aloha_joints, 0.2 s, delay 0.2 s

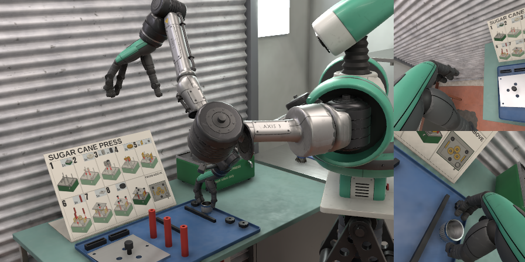R joints 54 50 -84 100 24 -72 95, 488 -241 45, -1 0 -100, 86 -51 0, 50, tips 15 15 124, 24 79 125, 7 80 126, -10 40 66, -21 39 59. L joints 89 41 -44 95 62 -109 38, 505 207 526, 0 0 -100, -100 0 0, 96, tips 15 12 123, 21 -106 124, 4 -106 125, -13 -107 122, -28 -104 102. Torso joints 447. Base. Camera -28 1253 739, 33 -91 -26, -94 -33 -4
[1.552, 0.714, -0.773, 1.661, 1.089, -1.899, 0.668, 1.00, 0.015, 0.012, 0.123, 0.021, -0.106, 0.124, 0.004, -0.106, 0.125, -0.013, -0.107, 0.122, -0.028, -0.104, 0.102, 0.938, 0.878, -1.462, 1.737, 0.423, -1.261, 1.657, 0.52, 0.015, 0.015, 0.124, 0.024, 0.079, 0.125, 0.007, 0.080, 0.126, -0.010, 0.040, 0.066, -0.021, 0.039, 0.059, 0.447, 0.000, 0.000, 0.000]

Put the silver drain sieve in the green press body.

[1.551, 0.714, -0.773, 1.662, 1.089, -1.899, 0.669, 1.00, 0.015, 0.012, 0.123, 0.021, -0.106, 0.124, 0.004, -0.106, 0.125, -0.013, -0.107, 0.122, -0.028, -0.104, 0.102, 0.946, 0.864, -1.499, 1.707, 0.414, -1.234, 1.681, 0.37, 0.015, 0.021, 0.124, 0.024, 0.071, 0.125, 0.006, 0.071, 0.125, -0.010, 0.040, 0.066, -0.021, 0.039, 0.060, 0.447, 0.000, 0.000, 0.000]
